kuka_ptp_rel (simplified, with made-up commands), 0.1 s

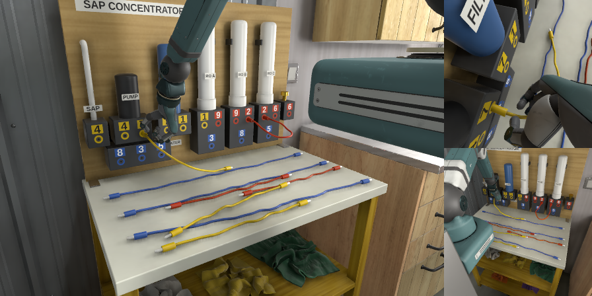R joints -19 63 79 15 132, 705 241 157, 50 65 -58, -5 -64 -76, 8, tips 17 31 107, 18 63 108, 6 43 73. Torso joints 877. Camera -135 479 404, 82 -48 -32, -51 -86 1

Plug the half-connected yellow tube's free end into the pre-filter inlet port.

PTP_REL {A1 0.07, A2 -1.96, A3 2.97, A4 -1.26, A5 -3.43}
GRIP(7.8)
SET_index({index_x 0.4, index_y -1.2, index_z 0.0})
SET_middle({middle_x 0.2, middle_y -0.1, middle_z 1.0})
